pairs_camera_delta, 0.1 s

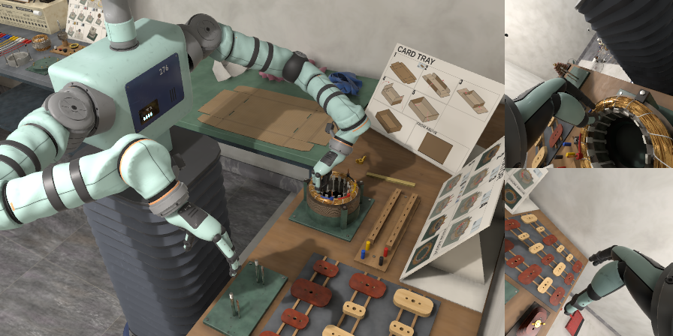R -70 149 799, 7 79 61, 85 27 -45, 81, tips 13 -10 103, 18 89 104, 3 90 105. L 189 56 1303, 4 80 59, 75 -42 52, 4, tips 12 -26 105, 13 -49 106, 6 -37 60. Base. Camera 1765, -7 -79 -61

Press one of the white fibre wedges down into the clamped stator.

R: position x=+0 y=+0 z=+0 rotation rx=+0.0 ry=+0.0 rz=+0.0 thumb thumb_x=+0 thumb_y=+0 thumb_z=+0 | L: position x=+0 y=-3 z=-3 rotation rx=+0.0 ry=+0.1 rz=+0.0 grip=+3 thumb thumb_x=+0 thumb_y=+1 thumb_z=+0 index index_x=-1 index_y=-5 index_z=-1 middle middle_x=+0 middle_y=+0 middle_z=+2 | base forward=+0 left=+0 turn_left=+0.0
